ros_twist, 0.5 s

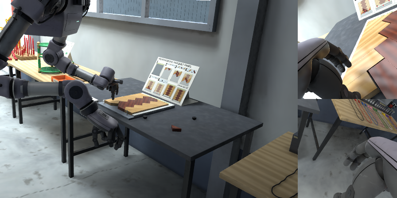R 293 -330 145, 0 0 -100, 100 0 0, 56, tips 15 11 124, 24 82 125, 5 82 125, -11 40 66, -27 38 59. L 205 471 77, 1 21 -98, -7 -98 -21, 51, tips 15 -15 125, 24 -81 126, 5 -80 126, -11 -40 66, -27 -38 59. Base. Camera 434 -1222 613, 0 95 -30, 100 3 7

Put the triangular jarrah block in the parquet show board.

right_twist: {linear: {x: 0.000, y: 0.000, z: 0.000}, angular: {x: 0.00, y: 0.00, z: 0.00}}
right_gripper: {position: 0.056}
right_thumb: {thumb_x: 0.000, thumb_y: 0.000, thumb_z: 0.000}
right_index: {index_x: 0.000, index_y: 0.000, index_z: 0.000}
right_middle: {middle_x: 0.000, middle_y: 0.000, middle_z: 0.000}
right_ring: {ring_x: 0.000, ring_y: 0.000, ring_z: 0.000}
right_little: {little_x: 0.000, little_y: 0.000, little_z: 0.000}
left_twist: {linear: {x: 0.107, y: -0.074, z: 0.023}, angular: {x: -0.06, y: 0.02, z: -1.69}}
left_gripper: {position: 0.043}
left_thumb: {thumb_x: 0.000, thumb_y: 0.001, thumb_z: -0.002}
left_index: {index_x: 0.000, index_y: 0.003, index_z: 0.000}
left_middle: {middle_x: 0.000, middle_y: 0.001, middle_z: 0.000}
left_ring: {ring_x: 0.000, ring_y: 0.002, ring_z: 0.000}
left_little: {little_x: 0.000, little_y: 0.000, little_z: 0.000}
cmd_vel: {linear: {x: 0.000, y: 0.000}, angular: {z: 0.000}}
